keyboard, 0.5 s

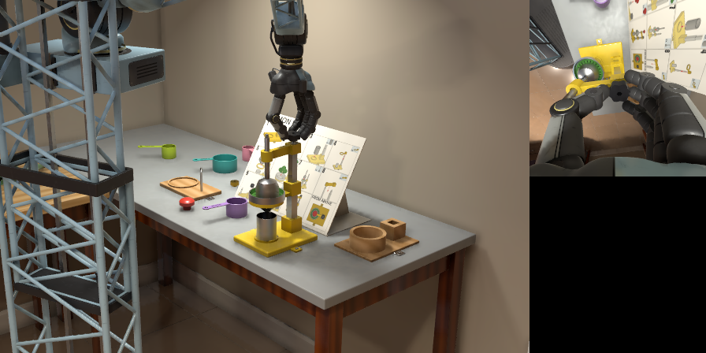R 78 540 1981, 3 100 3, 87 -4 50, 30, tips 0 -25 176, 30 19 177, 0 28 178, -30 20 177. Base. Camera 851, 0 32 95, 100 -1 0

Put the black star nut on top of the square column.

> d2 f2 w1 x15 thumb 0 1 1 index 0 -1 0 middle 0 -2 -1 ring 0 -1 0
